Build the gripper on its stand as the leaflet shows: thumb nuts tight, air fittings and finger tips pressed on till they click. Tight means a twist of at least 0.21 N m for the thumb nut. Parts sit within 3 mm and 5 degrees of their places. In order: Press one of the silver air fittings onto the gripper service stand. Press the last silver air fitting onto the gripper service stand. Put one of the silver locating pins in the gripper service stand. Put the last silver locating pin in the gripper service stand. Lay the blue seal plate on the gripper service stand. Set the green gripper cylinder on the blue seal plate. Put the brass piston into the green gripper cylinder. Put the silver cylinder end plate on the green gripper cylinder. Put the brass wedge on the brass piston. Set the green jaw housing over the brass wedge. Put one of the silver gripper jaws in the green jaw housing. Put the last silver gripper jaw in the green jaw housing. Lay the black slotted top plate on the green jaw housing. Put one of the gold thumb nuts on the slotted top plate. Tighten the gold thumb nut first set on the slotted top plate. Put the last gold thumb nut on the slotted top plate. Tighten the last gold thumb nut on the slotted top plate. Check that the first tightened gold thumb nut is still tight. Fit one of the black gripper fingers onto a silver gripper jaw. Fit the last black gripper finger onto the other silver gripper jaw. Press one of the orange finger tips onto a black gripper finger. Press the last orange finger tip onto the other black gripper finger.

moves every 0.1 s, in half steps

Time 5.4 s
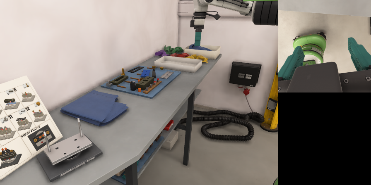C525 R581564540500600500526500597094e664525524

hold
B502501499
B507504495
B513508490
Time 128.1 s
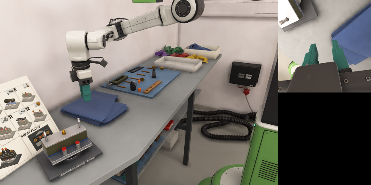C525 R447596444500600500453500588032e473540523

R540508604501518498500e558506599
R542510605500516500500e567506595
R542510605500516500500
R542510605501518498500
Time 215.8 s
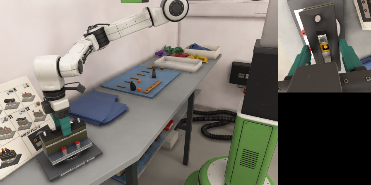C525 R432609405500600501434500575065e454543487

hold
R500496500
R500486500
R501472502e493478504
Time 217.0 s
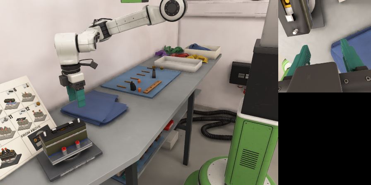C525 R440596435500600500432500573064e453539517

R529506612501498498500e531508612
R529508612501496498500e539508608
R527508613e545504606
R527506611500498500500e554500606
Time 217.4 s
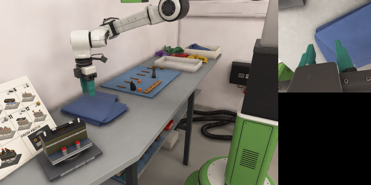C525 R446598459500600500430500572043e461541540

R529504612500496500500
R529506612
R527506611502498499500
R527504611502498499500e579486590
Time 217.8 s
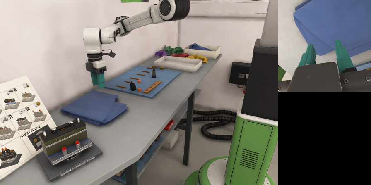C525 R452599483500600500429500570043e476541562

R527504611500496500500e588480587
R528506609e596482581
R530506610500498500500e602478574
R530504610502498499500e604478566
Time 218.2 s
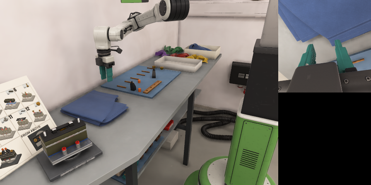C525 R458600507500600500427500569043e497536580

R530504610502496499500e605474556
R530506610e611472549
R536506610500498500500e615472540
R541506607500498500500e616470532
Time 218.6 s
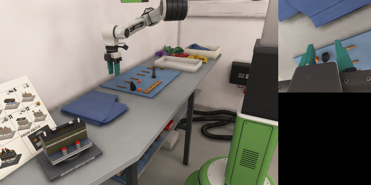C525 R465602530500600500426500567043e521531590

R549506601500498500500
R553506600500498500500
R560506598500496500500
R561506596
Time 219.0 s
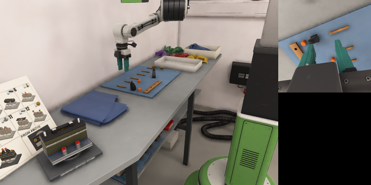C525 R477603551500600500424500565043e546525594

R563506594
R565508595501498498500
R565506595502496499500e586462482
R566506593502496501500e579466478
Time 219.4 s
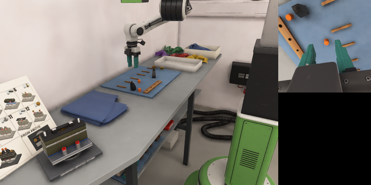C525 R491605571501600500423500564043e567518591

R566506593e573472477
R566506593500498500500e567476475
R564506592500496500500e556476476
R565506595e548476478
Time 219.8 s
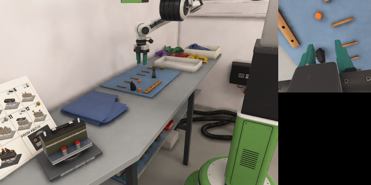C525 R505606591500600500422500562043e582513585

R565506595500498500500e539482480
R566508593500498500500e530486483
R564506592500498500500
R565506595500496500500
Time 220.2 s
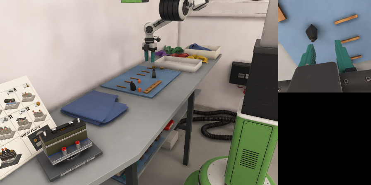C525 R519608611500600499421500561043e589509581

R564508592
R566506593502498499500
R566506593502498499500e502506499
R564508592500496500500e495510503
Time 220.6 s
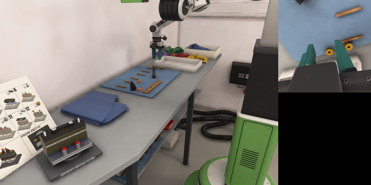C525 R533609631500600500419500559043e590511580

R557514586e487520509
R550522574
R534526549502498499500
R518524526
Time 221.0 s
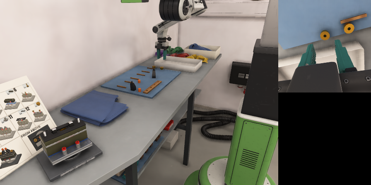C525 R542614645500600500418500558043e587517582

R506514508
hold
hold
R500500500
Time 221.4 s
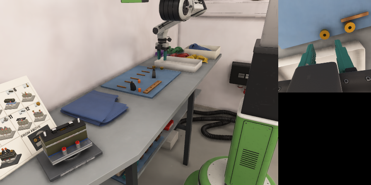C525 R543615645501600500418500558043e587518582

R500502500
R500510500500504500500
R500522500500508500500
R498546499500512500500e489526503
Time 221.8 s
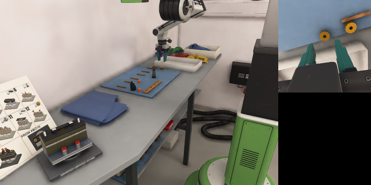C525 R543619645501600500421500561043e586520582

R499564498500514500500e484538504
R499568498500512500500e482544503
R500556500
R500540500
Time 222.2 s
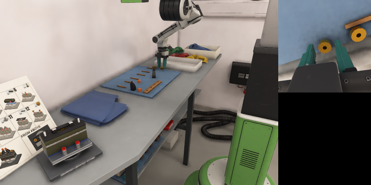C525 R543632645500600500425501566043e583528583

R500524500
R500510500
hold
R500500500
R500500500500500500460
R500500500500500500460
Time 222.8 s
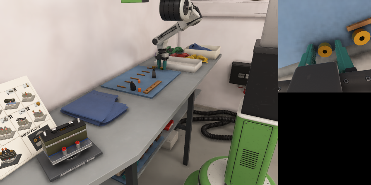C525 R543635645501600500425500566043e582531583

R500498500500500500460
R500498500
R500498500500500500464
hold
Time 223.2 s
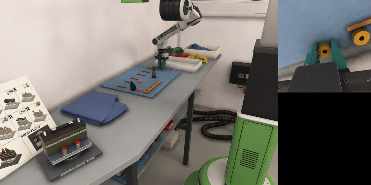C525 R543635645501600500425500566027e582531583

R500498500
R500488500
R500476500
R500458500
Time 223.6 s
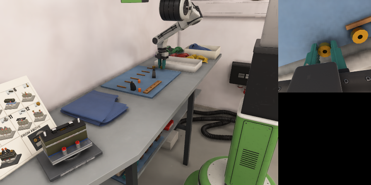C525 R543632645501600500425500566026e583529583

R500444500e515460498
R501430498e515448500
R501428498e515452498
R500444500e511466497
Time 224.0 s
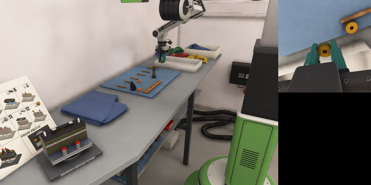C525 R542619645501600500425500566026e586520583

R500466500e504478499
R500482500
hold
hold
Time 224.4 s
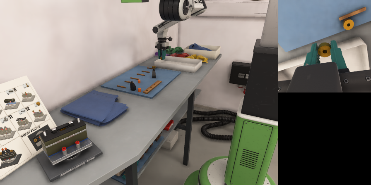C525 R542614645500600500425500566026e587517582

hold
R496490493
R488482482
R470478458
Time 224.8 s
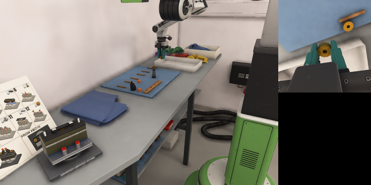C525 R541612643501600500425500566026e588515582

R454480435500502500500
R442484418e510470492
R438488408e505474497
R435492405e502484499
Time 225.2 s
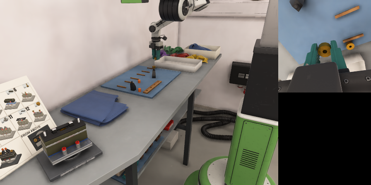C525 R528608625501600501426500567026e590510580

R434492407498502501500e493492504
R433496405e488498507
R434490407500502500500e483500510
R434492407e475506514
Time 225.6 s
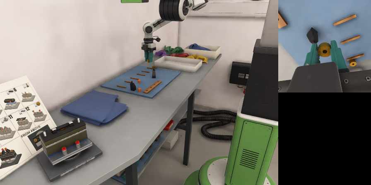C525 R514607605501600501427500568026e588509582

R434492407e470510517
R435492405e466512520
R435492405499502502500e455514521
R434492407e444520522
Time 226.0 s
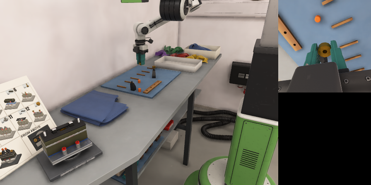C525 R500606585500600501427500569026e580511586

R434492407498502499500
R434492407
R435492405
R435492405500502500500
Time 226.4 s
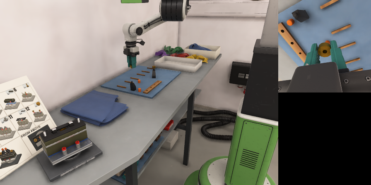C525 R486604565501600500428500569026e565517591

R435492405
R437492404
R442492403e391528503
R445492400499502502500e389526496
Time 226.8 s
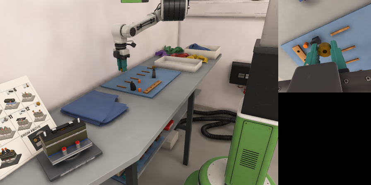C525 R473602544501600500429500570026e543524594

R450492397e389526490
R454492396
R457492395
R459492393500502500500
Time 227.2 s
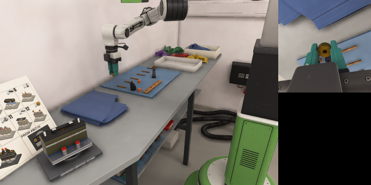C525 R463601522500600500429500571026e518530590

R461492394
R463492392e386518446
R463492392498502499500
R464492390
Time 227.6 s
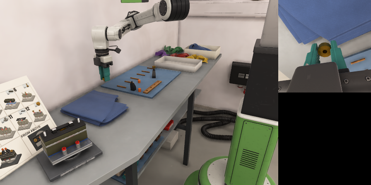C525 R454599499501600500430501572026e494535578

R466492391
R465490393
R463492392499502502500e413504410
R463492392e420500405
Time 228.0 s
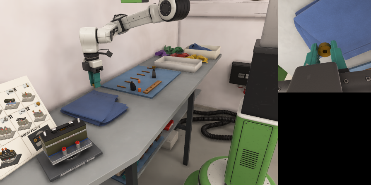C525 R447598476500600500431500572026e473538561

R463492392e429498404
R463490392
R464492390500502500500
R466492391
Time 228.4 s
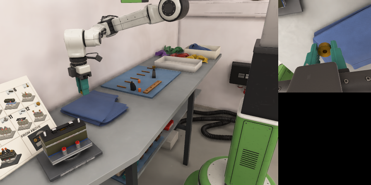C525 R439596452501600501432500573026e459537539

R466494391498502501500e460492396
R465494393498502501500
R463496392
R463496392
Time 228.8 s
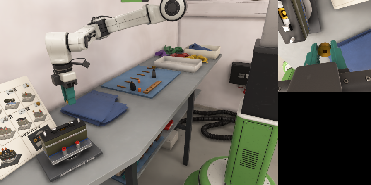C525 R431595429501600500433501574026e452536516

R465496393499502502500e487486389
R465498393e494482386
R463500392e503486383
R466504399e513492387
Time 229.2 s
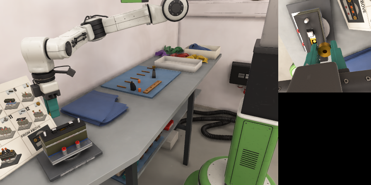C525 R424595406501600500433501574026e451533491

R470510413e518492397
R479514440499502502500
R486516467
R492510490
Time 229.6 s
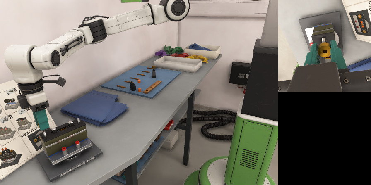C525 R420599395501600500434500575026e454533474

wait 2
R500500500
hold
R500502500
R502508499
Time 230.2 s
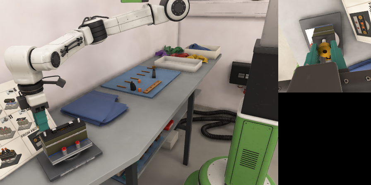C525 R420599395500600500434500575026e455533473

R503512497
R502510499
R502510501
R499512502
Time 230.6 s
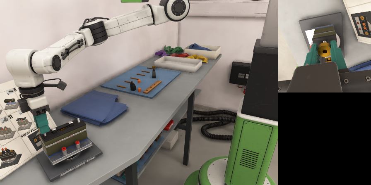C525 R420602394500600500434500575026e455535473

R500512500
R500510500
R500512500
R500512500
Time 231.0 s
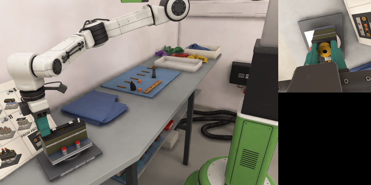C525 R420604394500600500434500575026e456536472

R500510500
hold
hold
R500504500500526500500
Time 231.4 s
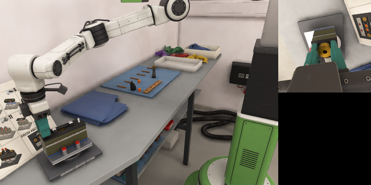C525 R420605394500600500434500575026e456537472

R500504500500554500500e501504498
R502504501500566500500
R502504501500562500514
R502504501500540500508
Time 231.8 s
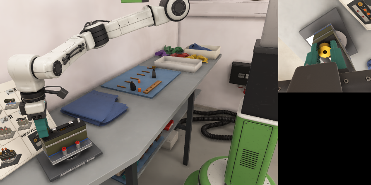C525 R420605394500600500470500595026e456538472

hold
hold
hold
R500502500
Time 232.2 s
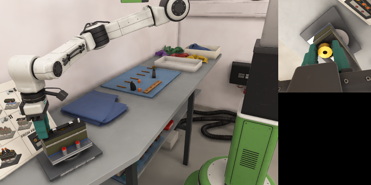C525 R420606394500600500476500597034e456538472

R500498500
R500490500
R500484500500494500500
R500488500500456500500
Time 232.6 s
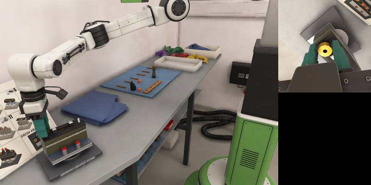C525 R420604394500600500475500597034e456538472

R500496500500414500500e496484501
R500498500500392500500
R500498500500390500500
R500500500500390500500e496486499
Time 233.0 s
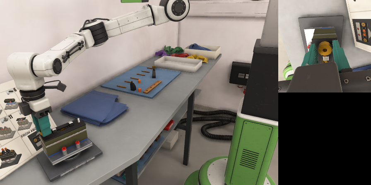C525 R420604394500600500418500557034e455535472

R500500500500388500500
R499498502500388500500
R502500501501390498500e499488498
R500498500500390500500
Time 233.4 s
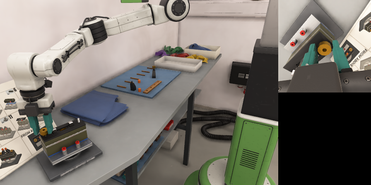C525 R420604394500600500402500479034e455533472

R500498500500388500500
R502500501500388500500e498494499
R500500500500390500500
R500498500498390499500e498490501
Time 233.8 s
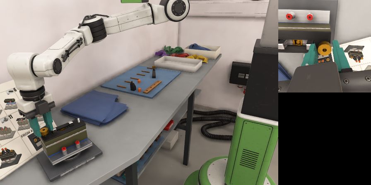C525 R420604394500600500449500414034e454531472

R500500500498388499500
R500498500500388500500
R500500500500390500500e499492496
R500498500500390500500
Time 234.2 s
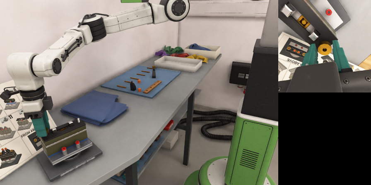C525 R420604394501600500528500404034e454530472

R500498500500396500500
R502500501500434500500
R500500500500476500500
R500500500
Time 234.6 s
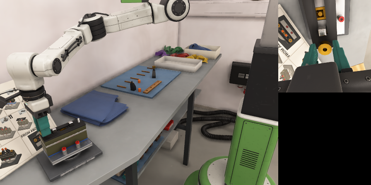C525 R420604394500600500571500429034e454530472

R502500501500500500467
hold
hold
hold
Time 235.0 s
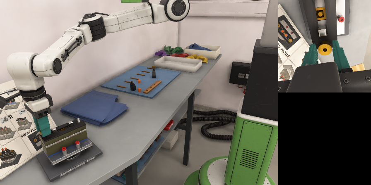C525 R420604394500600500571500429033e454530472

hold
hold
R500498500500508500500
R500498500500542500500e500496500
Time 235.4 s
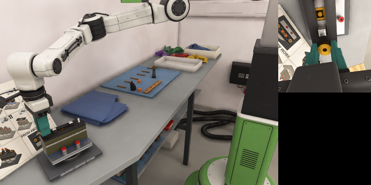C525 R420604394500600500569500428027e454530472

R500498500500580500500
R500498500500600500500e499500502
R500498500500604500500
R500500500500604500500
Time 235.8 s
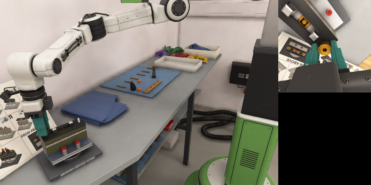C525 R420604394501600500510500400027e454530472

R500500500500604500500e500502500
R500498500500604500500
R500498500502604501500
R500498500500604500500
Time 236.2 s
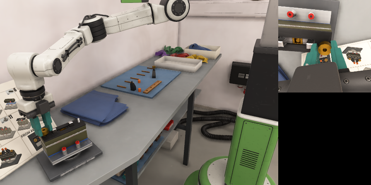C525 R420604394500600500438500421027e454531472

R500498500500604500500e500504500
R500498500500606500500
R500500500500606500500
R500498500500604500500e501506498
